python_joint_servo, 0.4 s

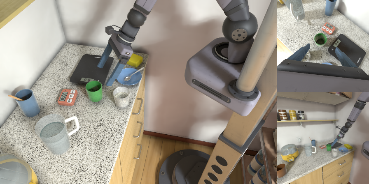R joints -26 32 121 88 20 57, 440 292 113, 22 49 -84, 92 -40 0, 114. Torso joints 869. Camera -166 725 764, 48 -50 -72, -73 -69 0
arm.servo_j([-0.457, 0.559, 2.109, 1.529, 0.353, 0.998])
arm.gripper.move(0.114)
torso.move(0.869)

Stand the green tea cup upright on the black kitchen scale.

arm.servo_j([-0.575, 0.619, 2.050, 1.863, 0.309, 0.845])
arm.gripper.move(0.120)
